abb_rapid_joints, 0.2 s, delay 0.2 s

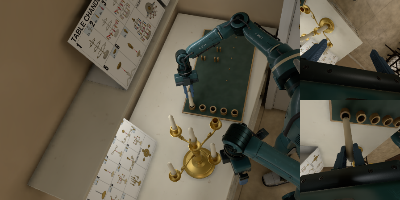R joints 75 76 -92 82 -60 69 92, 442 -410 156, 6 50 -87, -99 11 0, 17. L joints 153 22 -120 79 -35 102 -133, 398 122 582, 0 0 -100, 0 100 0, 110. Torso joints 496. Base. Camera 525 443 1626, 7 -52 -85, -95 22 -21
T_ROB_R: MoveAbsJ [74.6,75.6,-91.8,81.5,-59.9,68.9,91.8], vmax, fine, tool0;
T_ROB_R: g_MoveTo 17.4;
T_ROB_L: MoveAbsJ [152.9,21.5,-120.2,78.7,-34.8,102.4,-132.8], vmax, fine, tool0;
T_ROB_L: g_MoveTo 110.0;
Set_torso [496.3];
Set_base [0.0,0.0,0.0];

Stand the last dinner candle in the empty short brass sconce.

T_ROB_R: MoveAbsJ [82.5,80.0,-86.3,96.2,-63.2,75.8,107.8], vmax, fine, tool0;
T_ROB_R: g_MoveTo 0.4;
Set_base [-0.1,0.0,0.0];
